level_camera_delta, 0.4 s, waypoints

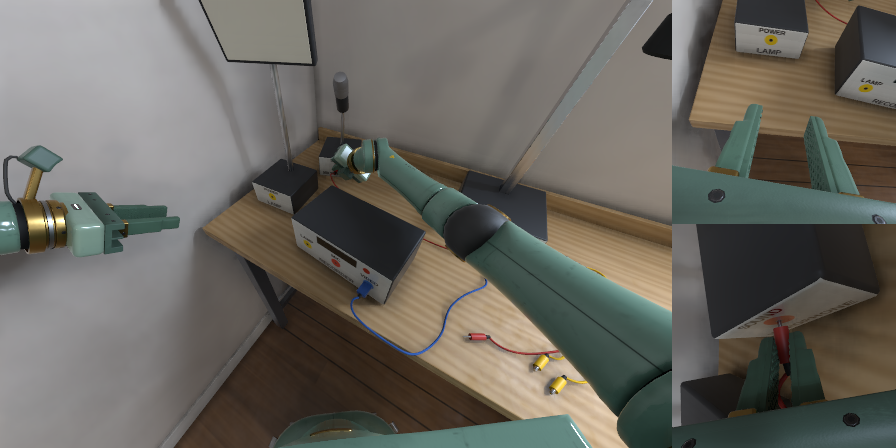R 6 427 622, -42 63 65, 75 65 -14, 11. L -307 294 282, 50 57 65, 79 -1 -61, 36. Base. Head -5 48. Camera 479, 0 74 67, 100 0 0

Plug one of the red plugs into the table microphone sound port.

R502500511502500500489 L500500501500500500500 B500500500
